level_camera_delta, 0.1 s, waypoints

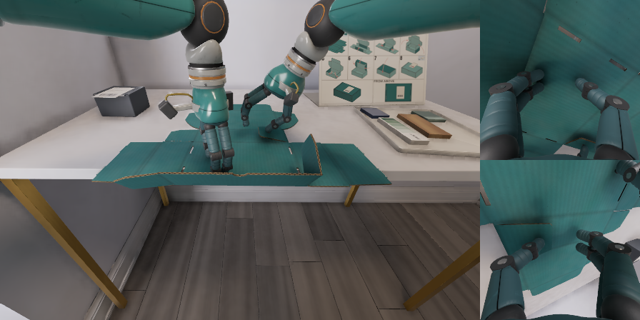R 48 195 455, -44 88 20, -90 -42 -13, 49, tips 0 -33 145, 12 33 146, -12 33 147. L -54 221 327, -1 100 -2, -41 1 91, 49, tips 0 33 146, 12 -33 147, -12 -33 147. Base. Head 0 34. Camera 241, 0 56 83, 100 0 0

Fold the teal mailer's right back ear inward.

R513486491500492495502t500497501i500500500m500500500 L500514499497501500506t500507502i500500500m500500500 B501500500 E500500
